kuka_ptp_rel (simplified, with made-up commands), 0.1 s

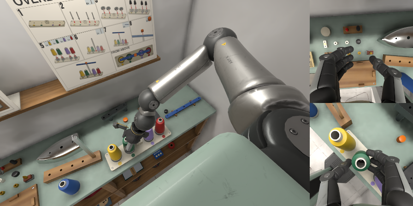R joints 89 40 -122 126 -40 -31 -159, 421 -80 115, 26 31 -91, 78 -62 2, 45, tips 0 -33 145, 23 20 146, 0 30 146, -23 22 146. L joints 97 69 -118 97 -52 -6 -162, 561 440 151, 29 -4 -95, -14 -99 0, 39, tips 0 29 145, 23 -28 146, 0 -28 146, -23 -28 147. Torso joints 833. Base. Camera 119 -39 753, 53 -34 -78, -54 -84 0

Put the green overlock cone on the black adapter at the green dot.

R: PTP_REL {A1 1.38, A2 0.29, A3 0.70, A4 1.24, A5 -1.62, A6 0.72, A7 1.69}
R: GRIP(45.3)
R: SET_thumb({thumb_x 0.0, thumb_y 2.8, thumb_z -1.0})
R: SET_index({index_x 0.0, index_y -1.7, index_z 0.0})
R: SET_middle({middle_x 0.0, middle_y -4.8, middle_z 0.0})
L: GRIP(40.1)
